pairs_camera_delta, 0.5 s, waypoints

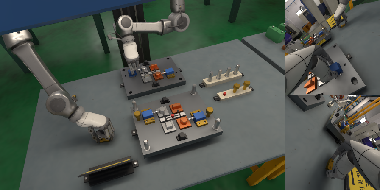R -155 179 711, 14 85 51, 99 -12 -7, 25, tips 13 19 134, 16 74 135, 7 47 80, -11 44 71. L -56 -129 920, 10 67 74, -26 -70 67, 12, tips 15 -31 134, 16 -68 135, 7 -49 68, -11 -47 60. Base. Camera 643, -11 -66 -74

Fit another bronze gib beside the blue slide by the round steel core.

R: position x=+1 y=+1 z=+2 rotation rx=+0.1 ry=+0.1 rz=-1.0 grip=-18 thumb thumb_x=+3 thumb_y=+37 thumb_z=-11 index index_x=+5 index_y=-34 index_z=-13 middle middle_x=+0 middle_y=+0 middle_z=-3 ring ring_x=+0 ring_y=+0 ring_z=-3 | L: position x=+0 y=+0 z=+0 rotation rx=-0.3 ry=+0.2 rz=-0.2 grip=+2 thumb thumb_x=+0 thumb_y=+1 thumb_z=+0 index index_x=+0 index_y=+0 index_z=+0 middle middle_x=+0 middle_y=+0 middle_z=+0 ring ring_x=+0 ring_y=+0 ring_z=+0 | base forward=+0 left=+0 turn_left=+0.0
